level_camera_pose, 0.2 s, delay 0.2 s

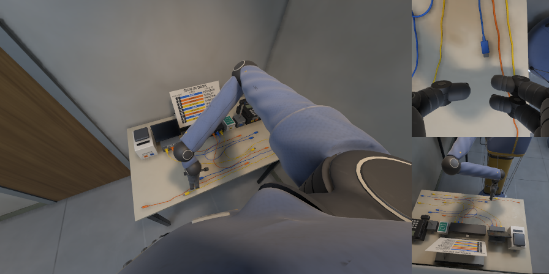R -81 837 331, -9 97 22, 17 23 -96, 26, tips 0 -25 158, 15 23 160, -15 24 160. Base. Camera 938, 0 79 61, 100 0 0
R480709333491597522517523404026t500500500i500500500m500500500 B500500500

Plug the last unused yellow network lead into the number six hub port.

R472717318487597519541523412026i500500499
